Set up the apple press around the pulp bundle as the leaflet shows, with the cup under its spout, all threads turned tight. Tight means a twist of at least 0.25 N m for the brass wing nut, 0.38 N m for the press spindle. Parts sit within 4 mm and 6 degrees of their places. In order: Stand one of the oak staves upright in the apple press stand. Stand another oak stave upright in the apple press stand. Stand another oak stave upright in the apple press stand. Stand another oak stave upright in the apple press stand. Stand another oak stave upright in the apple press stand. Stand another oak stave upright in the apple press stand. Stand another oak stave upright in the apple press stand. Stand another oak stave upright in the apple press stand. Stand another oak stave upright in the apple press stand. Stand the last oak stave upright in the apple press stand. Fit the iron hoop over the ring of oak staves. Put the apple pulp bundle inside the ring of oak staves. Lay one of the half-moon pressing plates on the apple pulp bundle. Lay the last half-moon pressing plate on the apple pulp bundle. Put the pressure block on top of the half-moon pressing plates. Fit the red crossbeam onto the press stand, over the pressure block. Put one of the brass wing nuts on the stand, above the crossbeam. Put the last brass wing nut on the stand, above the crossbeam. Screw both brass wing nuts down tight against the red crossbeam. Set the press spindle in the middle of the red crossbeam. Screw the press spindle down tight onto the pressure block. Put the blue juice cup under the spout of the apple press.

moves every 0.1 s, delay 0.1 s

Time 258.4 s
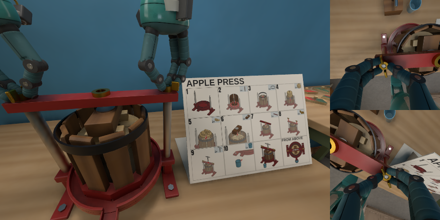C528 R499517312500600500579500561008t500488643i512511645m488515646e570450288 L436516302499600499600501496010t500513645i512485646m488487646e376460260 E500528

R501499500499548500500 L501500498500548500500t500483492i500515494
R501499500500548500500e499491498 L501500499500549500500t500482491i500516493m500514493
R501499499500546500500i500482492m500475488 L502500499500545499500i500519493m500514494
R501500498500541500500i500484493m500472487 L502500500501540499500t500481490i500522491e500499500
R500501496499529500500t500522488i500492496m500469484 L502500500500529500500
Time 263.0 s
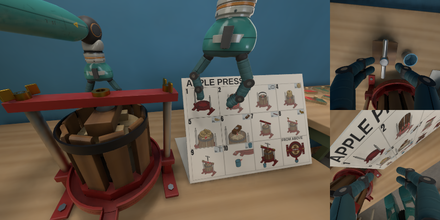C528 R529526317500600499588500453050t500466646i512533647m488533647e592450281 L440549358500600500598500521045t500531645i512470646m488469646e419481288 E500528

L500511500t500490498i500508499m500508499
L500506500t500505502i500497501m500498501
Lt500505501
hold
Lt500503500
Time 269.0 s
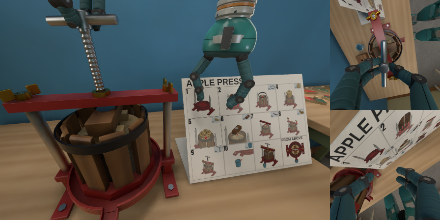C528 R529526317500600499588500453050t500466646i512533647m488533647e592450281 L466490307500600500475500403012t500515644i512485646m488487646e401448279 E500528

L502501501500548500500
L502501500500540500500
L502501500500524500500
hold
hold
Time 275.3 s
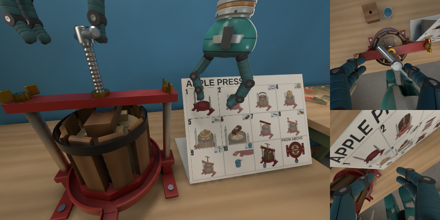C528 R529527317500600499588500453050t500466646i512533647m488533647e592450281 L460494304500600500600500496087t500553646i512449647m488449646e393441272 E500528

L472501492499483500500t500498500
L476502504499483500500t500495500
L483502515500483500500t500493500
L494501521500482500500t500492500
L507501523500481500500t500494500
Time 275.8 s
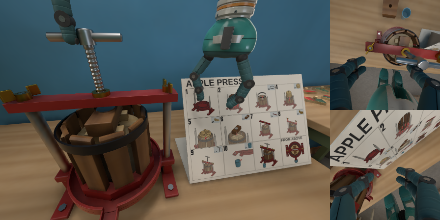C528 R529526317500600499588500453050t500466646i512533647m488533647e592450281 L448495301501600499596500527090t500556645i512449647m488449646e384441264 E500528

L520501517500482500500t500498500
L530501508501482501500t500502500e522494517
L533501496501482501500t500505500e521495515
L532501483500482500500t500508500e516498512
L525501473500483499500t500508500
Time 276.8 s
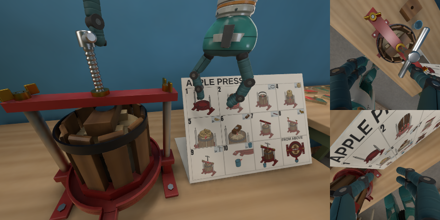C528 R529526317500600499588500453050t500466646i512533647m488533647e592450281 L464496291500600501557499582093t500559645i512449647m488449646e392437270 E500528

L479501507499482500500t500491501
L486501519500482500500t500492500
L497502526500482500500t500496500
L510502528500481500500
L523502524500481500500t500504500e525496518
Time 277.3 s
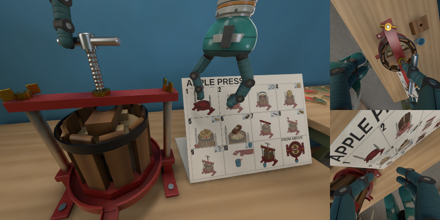C528 R529526317500600499588500453050t500466646i512533647m488533647e592450281 L457496295501600500528500596080t500547646i512449647m488449646e388438267 E500528

L532501516500482500500t500507500
L537501505501483500500t500509500
L537502493501483500500t500509500
L522500495500487500500
L499497509
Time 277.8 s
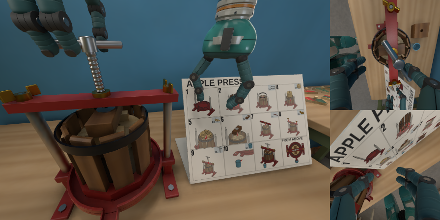C528 R529527317500600499588500453050t500466646i512533647m488533647e592450281 L472497300500600500493500600088t500555646i512449647m488449646e402436275 E500528

L484498520t500499500
L481502522t500497500
L487503516
L495501507
hold
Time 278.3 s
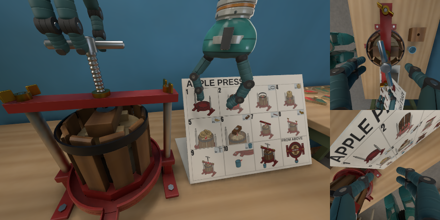C528 R529527317500600499588500453050t500466646i512533647m488533647e592450281 L467497308501600499488501599087t500553646i512449647m488449646e401438275 E500528

hold
hold
Lt500492500i500509500m500509500
L500500500t500488500i500512500m500513500
Li500512500m500512500
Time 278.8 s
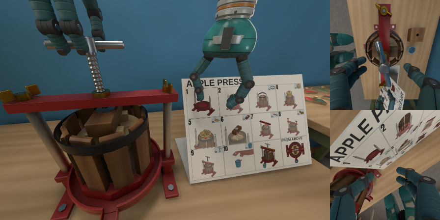C528 R529527317500600499588500453050t500466646i512533647m488533647e592450281 L467498308501600499488501599078t500549646i512453647m488453646e400438275 E500528

Lt500493500i500512500m500512500
Lt500496500i500512500m500512500
Lt500494500i500512500m500512500
Lt500488500i500512500m500512500
Lt500488500i500512500m500512500
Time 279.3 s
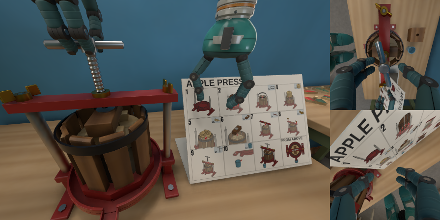C528 R529527317500600499588500453050t500466646i512533647m488533647e592450281 L467497308501600499488501599048t500537646i512472647m488472647e400438275 E500528

Lt500488500i500512500m500512500
Lt500487500i500512500m500512500
Lt500487500i500505500m500505500
Lt500493499i500502499m500501499
Lt500494496i500508496m500507497
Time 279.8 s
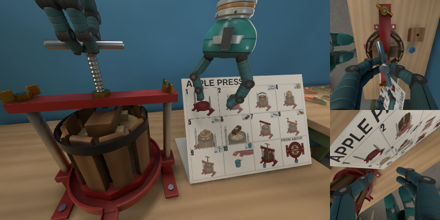C528 R529527317500600499588500453050t500466646i512533647m488533647e592450281 L467497308501600499488501599017t500518646i512483648m488485647e400438275 E500528

Lt500485492i500516493m500515494
Lt500482491i500520492m500518493
Lt500479490i500521491m500519492
L500499501501509500500t500477488i500522490m500520491
L500499501501524500500t500474485i500524488m500522489
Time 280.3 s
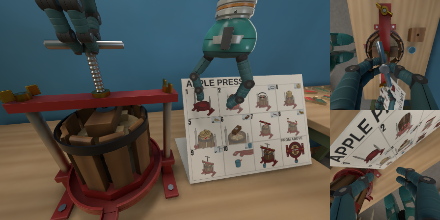C528 R529527317500600499588500453050t500466646i512533647m488533647e592450281 L467498308501600499490501599014t500517644i512485646m488487646e400438275 E500528

L500499500500538500500
L501499500500549500500t500473485i500526488m500523489
L501498500500554500500t500475487i500524489m500521490e500504502
L501498499500556500500t500481491i500520492m500517493
L501498499501556500500t500482492i500519493
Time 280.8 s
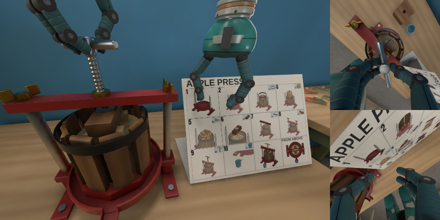C528 R529527317500600499588500453050t500466646i512533647m488533647e592450281 L467498307500600499566501575013t500517644i512485646m488487646e400441276 E500528

L501498499501555500500i500519492m500516493
L501499499500551500500t500478490i500523490m500518492
L500499500500545500500t500475487i500527487m500518491
L500499501500533500500t500473485i500532484m500517492e500501501
L501499501500516500500m500516492
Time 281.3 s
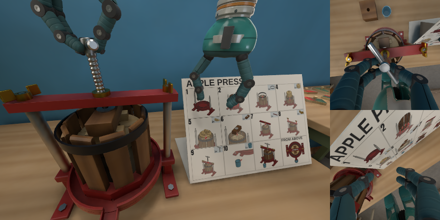C528 R529526317500600499588500453050t500466646i512533647m488533647e592450281 L467498307500600499600500494013t500517644i512482648m488492645e400445278 E500528

hold
hold
hold
L501499501500507499500
L501499501500511499500
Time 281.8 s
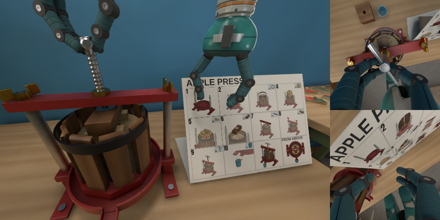C528 R529526317500600499588500453050t500466646i512533647m488533647e592450281 L467498307499600499599500486013t500516644i512482648m488492645e400444278 E500528

L501498501500509500500
Lt500473486i500533483m500515493
L501498501
hold
Rt500496500i500504500m500504500 Lt500479490i500526488m500511495
Rt500489500i500511500m500511500 Lt500493497i500509497m500504498
Lt500501500i500499500m500499500
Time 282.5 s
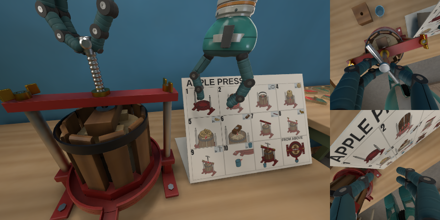C528 R529526317500600499588500453051t500465646i512534647m488534647e592450281 L467498307500600498598500480013t500517644i512481648m488492645e400445278 E500528

Lt500502500i500498500m500498500
Lt500503500i500498500m500497500
L501499502t500503500i500497500m500496500
Lt500513500i500490498m500481500
Lt500519500i500484497m500472500
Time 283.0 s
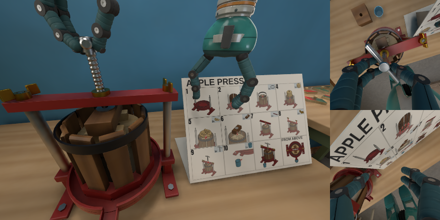C528 R529526317500600499588500453071t500455646i512544647m488544647e592450281 L467497307500600499597500477022t500521644i512476649m488488645e400445278 E500528

Lt500513501i500485497
Lt500505501i500494499m500490501
R502498501500498500500 L500499499i500501500m500499501
R510487505500489500500 L500493499t500499500m500502501
R521476510500479500500 L500485499i500503501
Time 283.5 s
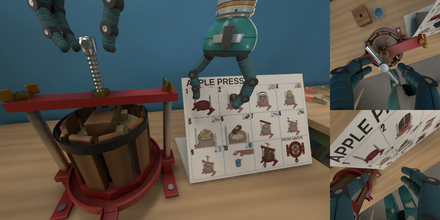C528 R529526317500600499589500454071t500455646i512544647m488544647e592450281 L467497307500600499597500476057t500537646i512462646m488463646e400445278 E500528

R530475516501469500500 L500474497m500501500
R535479521500461500500 L501467494
R538483526500458500500 L501469492501500499500
R539486529500457500500 L501476491
R539487530500457499500e504500497 L501487494
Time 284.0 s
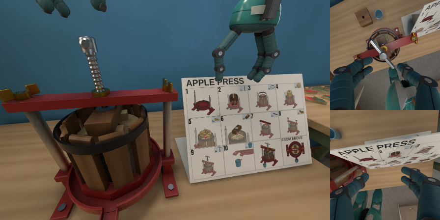C528 R545514327499600499599501513071t500455646i512544647m488544647e600448276 L467483305500600500597499476054t500536645i512465647m488465646e400439276 E500528

R539488530501457499500e501500499 L500495499
R535488530501457500500e498502502
R530489528500459500500e492503506
R523488527500468499500
R515486526501479499500
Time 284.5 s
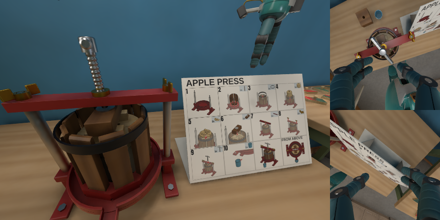C528 R565508343499600499560501580071t500455646i512544647m488544647e599450277 L468480303501600500597499476054t500536645i512465647m488465646e401437275 E500528

R507492516501489499500
hold
hold
R500500500500500500500 L501500499
hold
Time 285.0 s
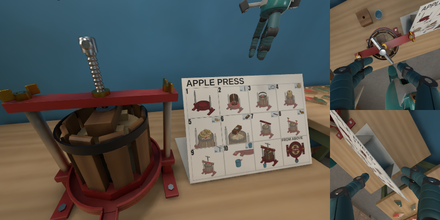C528 R570504350500600500543500590071t500455646i512544647m488544647e594450280 L468480303501600500597499476054t500536645i512465647m488465646e401437275 E500528

L500500500
hold
hold
B500499503
B499497510
B498494520
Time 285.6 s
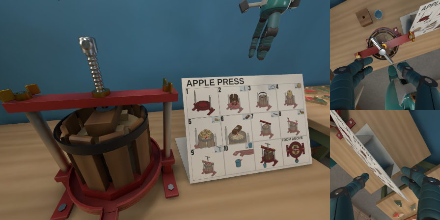C528 R570504350500600500543500590071t500455646i512544647m488544647e594450280 L468480303501600500597499476054t500536645i512465647m488465646e401437275 E500528

B498490531
B497487541
B497484550
B496482558
B496480565
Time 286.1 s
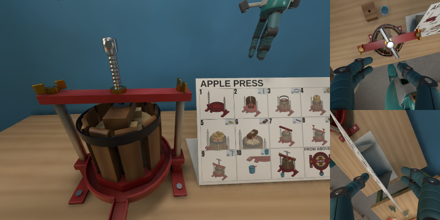C528 R570504350500600499543500590071t500455646i512544647m488544647e594450280 L468480303501600500597499476054t500536645i512465647m488465646e401437275 E500528

B496478570
B496477575
B495476577
B495475578
B495475578
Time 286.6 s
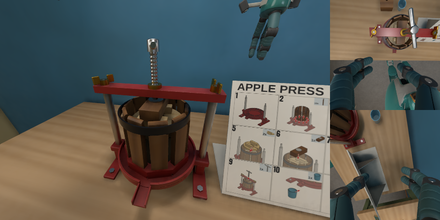C528 R569504350500600499543501590071t500455646i512544647m488544647e594450280 L468480303501600500597499476054t500536645i512465647m488465646e401437275 E500528

B496477576
B496478572
B496479567
B496481561
B497483554
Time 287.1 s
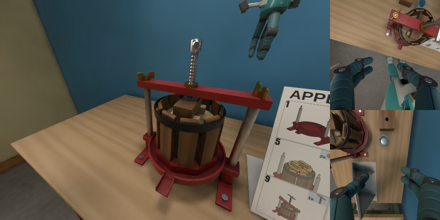C528 R569505350500600499543501590071t500455646i512544647m488544647e594450280 L468480303501600500597499476054t500536645i512465647m488465646e401437275 E500528

B497486546
B497489536
B498492525
B499496515
hold
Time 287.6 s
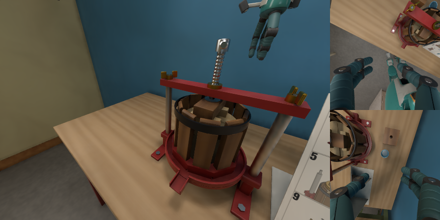C528 R569504350500600499543500590071t500455646i512544647m488544647e594450280 L468480303501600500597499476054t500536645i512465647m488465646e401437275 E500528

hold
hold
hold
R499516501
R496534502500499500500
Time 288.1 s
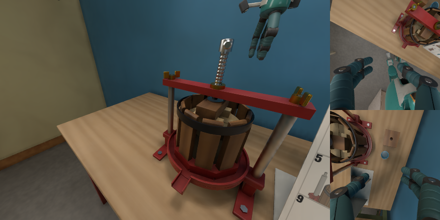C528 R569504350500600500543500590071t500455646i512544647m488544647e594450280 L468480303501600500597499476054t500536645i512465647m488465646e401437275 E500528

R494550502
R494557503500499500500
R494561503500499500500
R493562503
R493562503501499500500
